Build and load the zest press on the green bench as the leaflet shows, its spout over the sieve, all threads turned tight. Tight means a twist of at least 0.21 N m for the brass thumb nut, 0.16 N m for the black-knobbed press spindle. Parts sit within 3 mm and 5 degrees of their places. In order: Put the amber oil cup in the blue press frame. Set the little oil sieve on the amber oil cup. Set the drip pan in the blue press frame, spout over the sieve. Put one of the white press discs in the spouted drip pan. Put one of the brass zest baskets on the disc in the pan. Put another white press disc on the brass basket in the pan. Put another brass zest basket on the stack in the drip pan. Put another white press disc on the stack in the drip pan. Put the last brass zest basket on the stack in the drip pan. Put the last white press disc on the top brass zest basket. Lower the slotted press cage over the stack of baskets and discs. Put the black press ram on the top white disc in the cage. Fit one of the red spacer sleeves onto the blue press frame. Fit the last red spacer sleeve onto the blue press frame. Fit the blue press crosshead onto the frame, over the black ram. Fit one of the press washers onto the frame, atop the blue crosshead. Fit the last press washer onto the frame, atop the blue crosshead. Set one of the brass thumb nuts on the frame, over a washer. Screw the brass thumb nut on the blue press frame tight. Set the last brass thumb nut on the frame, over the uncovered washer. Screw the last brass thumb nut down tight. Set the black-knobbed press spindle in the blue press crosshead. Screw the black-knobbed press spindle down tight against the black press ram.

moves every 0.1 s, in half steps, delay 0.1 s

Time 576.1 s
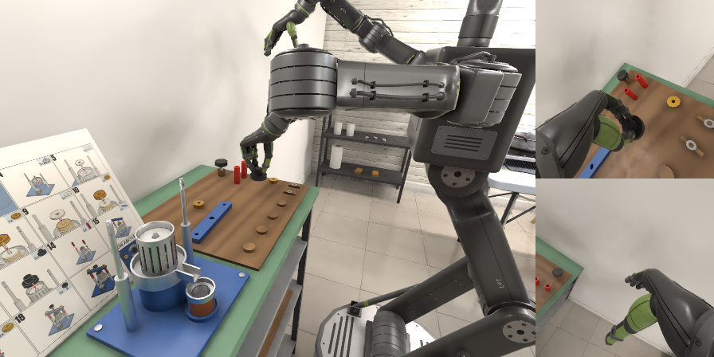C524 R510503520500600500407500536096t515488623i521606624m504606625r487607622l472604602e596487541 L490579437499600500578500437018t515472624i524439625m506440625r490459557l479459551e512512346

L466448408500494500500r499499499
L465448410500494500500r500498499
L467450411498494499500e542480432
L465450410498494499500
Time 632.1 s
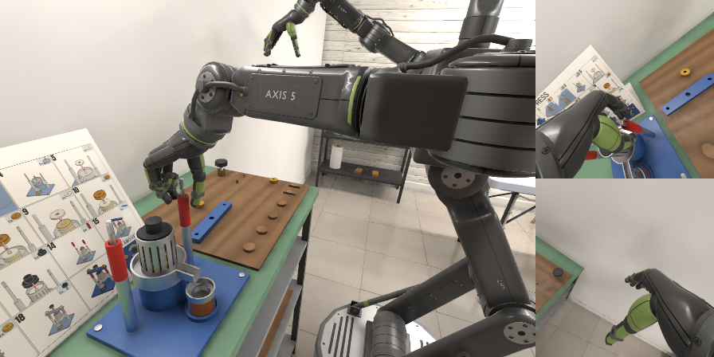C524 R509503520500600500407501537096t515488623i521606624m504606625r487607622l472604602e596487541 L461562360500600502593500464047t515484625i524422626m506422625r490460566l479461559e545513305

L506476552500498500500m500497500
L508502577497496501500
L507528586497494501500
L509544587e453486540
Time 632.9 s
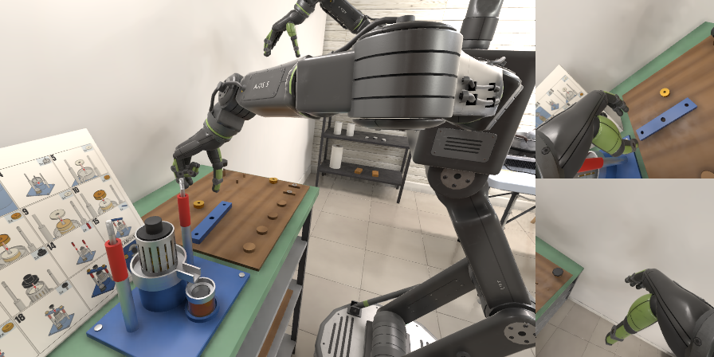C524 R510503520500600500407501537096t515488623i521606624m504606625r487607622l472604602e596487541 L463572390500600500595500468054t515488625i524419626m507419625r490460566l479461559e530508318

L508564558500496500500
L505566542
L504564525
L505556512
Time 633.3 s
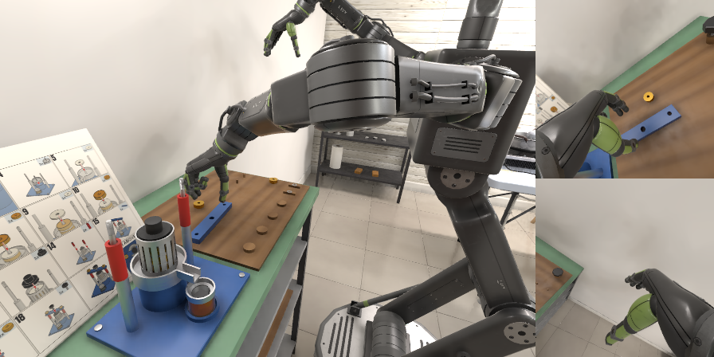C524 R510503520500600500407501537096t515488623i521606624m504606625r487607622l472604602e596487541 L464588402500600500596500470054t515488625i524419626m507419625r490460566l479461559e520513330

L502538504
L502520501
Le497500505
hold
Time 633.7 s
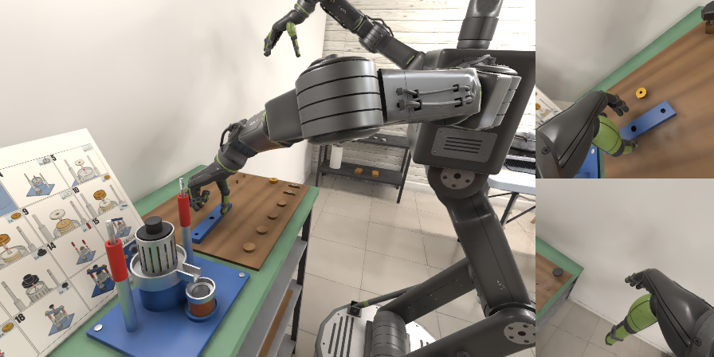C524 R510503520500600500407500537096t515488623i521606624m504606625r487607622l472604602e596487541 L464594403500600500596500470054t515488625i524419626m507419625r490460566l479461559e519516332

hold
hold
L503498499
hold
L501498498
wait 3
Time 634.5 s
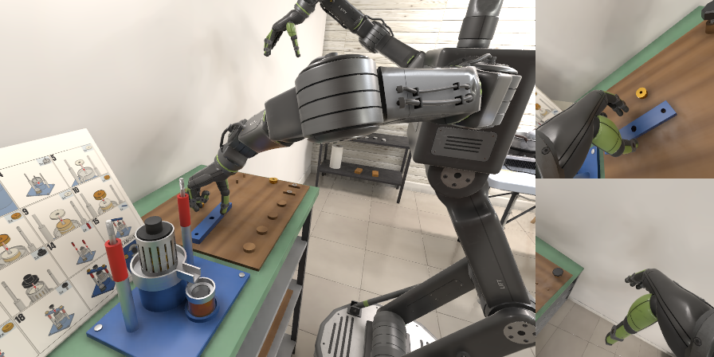C524 R510503520500600500407501537096t515488623i521606624m504606625r487607622l472604602e596487541 L463594403500600500596500470054t515488625i524419626m507419625r490460566l479461559e519516332

L504512498t500494500i500505500m500505500
L504528498
L503532499t500494500i500505500m500505500
L501524498t500495500i500506500m500505500
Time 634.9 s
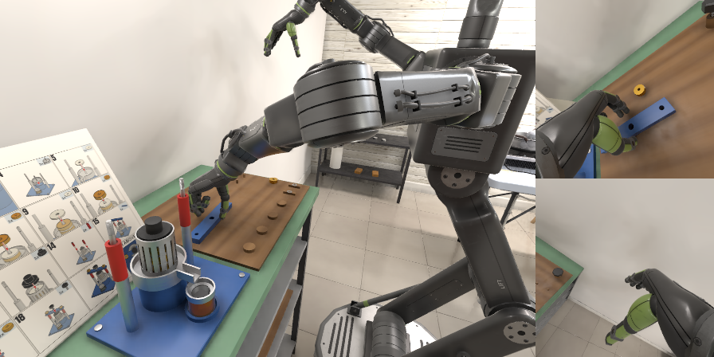C524 R510503520500600500407500537096t515488623i521606624m504606625r487607622l472604602e596487541 L464598403500600500596500470045t515483625i523423626m506423625r490460566l479461559e519517332

L503512499t500496500i500506500m500505500
Lt500496500i500506500m500505500
Lt500495500i500506500m500505500
Lt500495500i500506500m500505500
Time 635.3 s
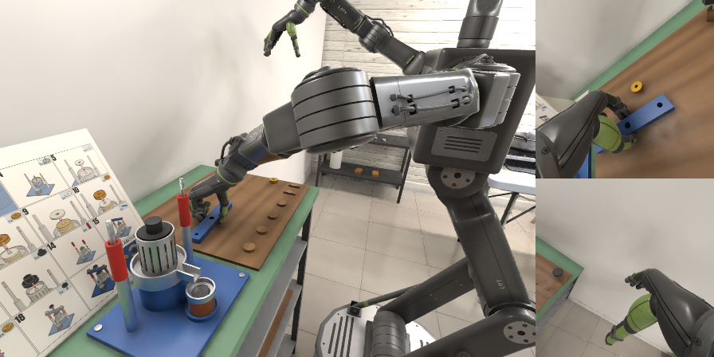C524 R510503520500600500407501537096t515488623i521606624m504606625r487607622l472604602e596487541 L464601402500600500596500470034t515478625i523430626m506429625r490460566l479461559e518519333

Lt500498500i500506500m500505500
Lt500500499i500502500m500505500
Lt500491498i500505499m500503499
Lt502476493i499511496m499508496r500500498l500499498
L503498499t503465487i498517494m499514493r500500497l501500497
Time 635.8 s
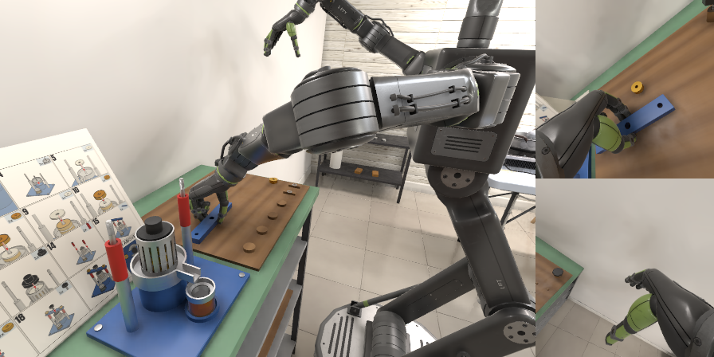C524 R510503520500600500407501537096t515488623i521606624m504606625r487607622l472604602e596487541 L463601402500600500596500470029t515478625i524434626m507434626r490460566l479461559e518519333

Lt504463486i497518493m499515493l501500497
Lr500500497l501500497
Lm499515493r500500497
Ll500500498
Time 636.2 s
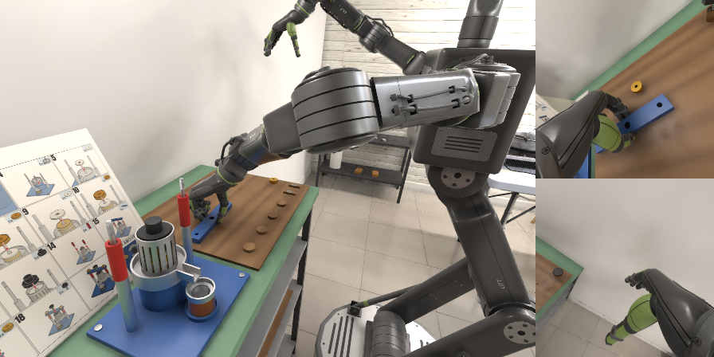C524 R510503520500600500407500537096t515488623i521606624m504606625r487607622l472604602e596487541 L464601402500600500596500470026t515475624i523434625m506434625r490460562l479461556e518519333

Lr500500497l500500498
hold
L498496499i498518494r500499497l500499498
hold
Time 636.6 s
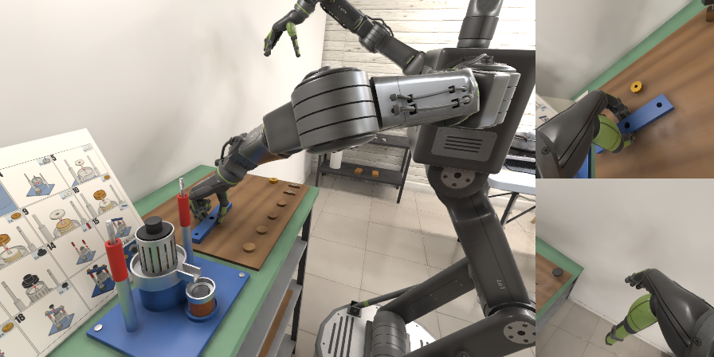C524 R510503520500600500407501537096t515488623i521606624m504606625r487607622l472604602e596487541 L464601402500600500595500470026t515475624i523434625m505434625r490460558l479460553e518519333

hold
Lm500515494r499499499l500499499
hold
L503484499
L503462499r500499499l500499499e501480494
Re498500499 L496434495e507466488
